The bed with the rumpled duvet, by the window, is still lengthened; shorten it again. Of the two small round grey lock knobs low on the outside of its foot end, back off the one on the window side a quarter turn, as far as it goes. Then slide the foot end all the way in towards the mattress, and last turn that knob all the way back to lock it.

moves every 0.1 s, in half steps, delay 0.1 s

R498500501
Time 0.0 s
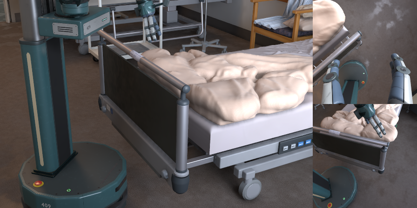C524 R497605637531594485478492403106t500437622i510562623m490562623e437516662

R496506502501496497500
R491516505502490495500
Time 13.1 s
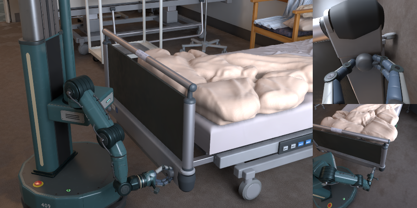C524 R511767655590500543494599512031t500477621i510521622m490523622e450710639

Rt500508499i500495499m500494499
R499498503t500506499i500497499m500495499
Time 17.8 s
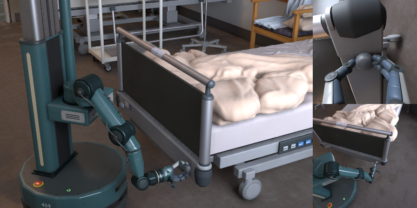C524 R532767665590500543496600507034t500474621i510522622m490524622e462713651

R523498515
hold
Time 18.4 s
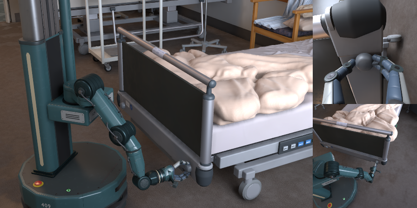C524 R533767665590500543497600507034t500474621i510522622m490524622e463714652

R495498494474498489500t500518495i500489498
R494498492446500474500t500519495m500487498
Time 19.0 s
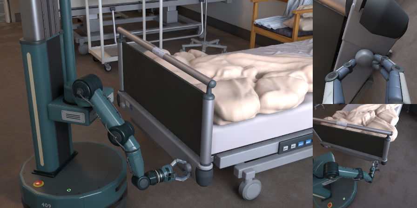C524 R532767666590501545528577443033t500475622i510525623m490521622e460714652

R502486486398502447500t500507499i500494499m500498500e477506499
R501486488398502447500t500505499i500495499m500499500e476506501
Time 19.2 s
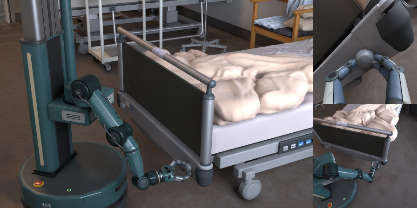C524 R532767666590501545539546421034t500475622i510526623m490522623e458715652

R500486491404502451500t500504499e476506501
R500486496426502462500i500496499m500498499e480504501
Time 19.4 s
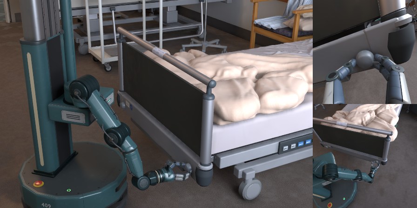C524 R532767665590500544544509411035t500475622i510525623m490524624e455716653

R500488496450502474500t500503499m500498499
R500488496472502485500
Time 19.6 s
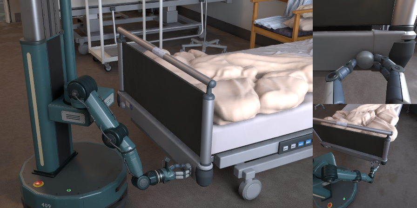C524 R532767665590501544544489411035t500475622i510525623m490524624e454717653

hold
Ri500496499
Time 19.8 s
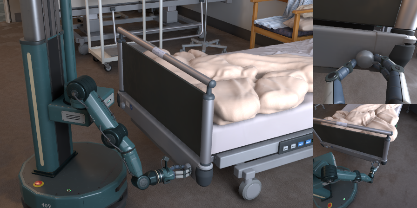C524 R532767665590501544544486411035t500475622i510525623m490524623e454717653

Rt500504499i500495499m500497499
Ri500496499m500498499
R497490495500500496500t500501500i500499500m500499500
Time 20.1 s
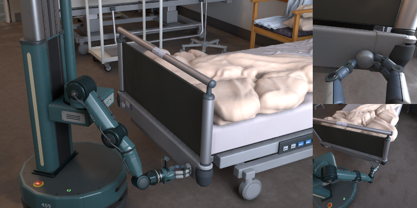C524 R532767665590501544544486411035t500475621i510525623m490524623e454717653

R495494494505500497500t500499500i500501500m500501500
R489496492510502502500t500497500i500502500m500502500
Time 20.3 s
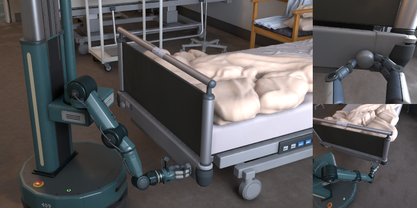C524 R531767665590500545544489411036t500475622i510526623m490524624e454717653

R480496488512502505500t500496500i500504500m500504500
R466496482512502505500t500495500i500505500m500505500
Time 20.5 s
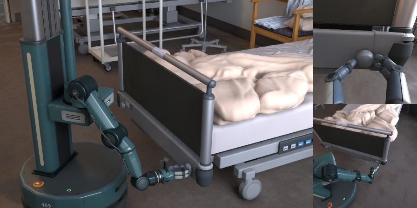C524 R530767664590500544544494410039t500473622i510527623m490525624e453717652

R453498475511500503500t500488500i500512500m500516499
R437500470506500503500t500481501i500519500m500521499
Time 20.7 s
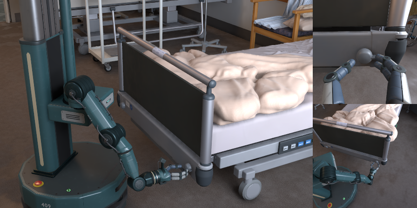C524 R525766661590499544544499410048t500469622i510531623m490530624e450716650

R425500465t500476501i500524500m500526499
R425498465t500475500i500525499m500523500
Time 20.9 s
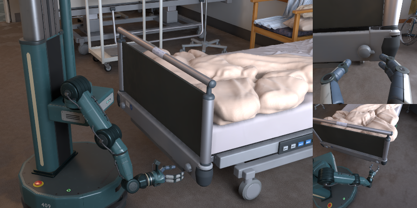C524 R517767657590500543543500410076t500455623i510545624m490545624e445715646

R433498467t500484500i500517499
R449498475m500510500
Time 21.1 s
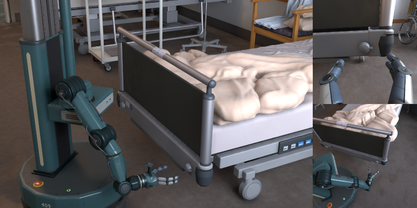C524 R509767654590500543543500410104t500441623i510560623m490558624e440714643

R465500484t500496500i500503500
R483500493
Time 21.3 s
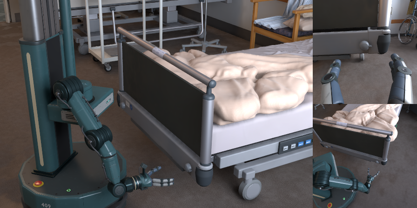C524 R506767652590500543543500410106t500438623i510562623m490563623e437714641

hold
R500498500
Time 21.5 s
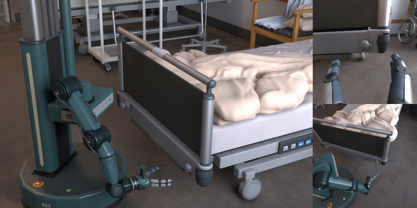C524 R505767651590500543543500410106t500437623i510563623m490563624e437714641

Rm500499500
hold
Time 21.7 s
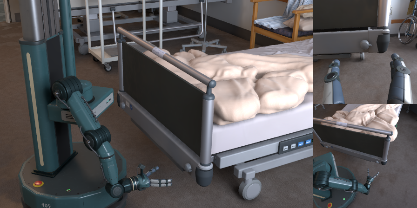C524 R505767651590500544544500410106t500436623i510563623m490563624e437714641

hold
hold
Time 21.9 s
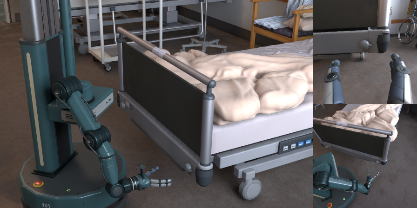C524 R505767651590500544544500410106t500436623i510563623m490562624e437714641

hold
hold
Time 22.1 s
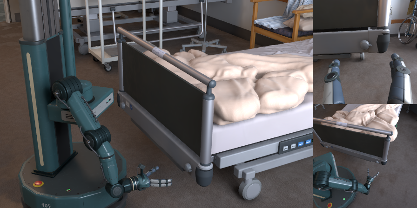C524 R505767651590500544544500410106t500436623i510563623m490562624e437714641

hold
hold
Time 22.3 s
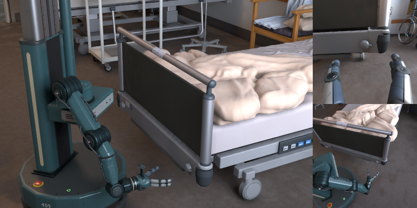C524 R505767651590500544544500410106t500436623i510563623m490562624e437714641

done
